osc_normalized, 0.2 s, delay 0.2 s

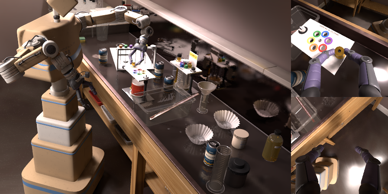R 414 -420 249, 54 17 -82, 3 -98 -18, 84, tips 0 -51 146, 0 50 146. L 453 180 198, -14 -70 -70, -98 19 0, 18, tips 0 18 145, 0 -17 145. Base. Camera 970 -1657 1059, -19 84 -50, 96 26 7

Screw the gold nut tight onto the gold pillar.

[0.000, 0.000, 0.000, 0.000, 0.000, 0.000, -0.34, 0.000, 0.000, 0.000, 0.000, 0.000, 0.000, 0.000, 0.000, 0.000, 0.000, 0.000, 0.000, 0.64, 0.000, 0.058, 0.013, 0.000, -0.072, 0.014, 0.000, 0.000, 0.000]
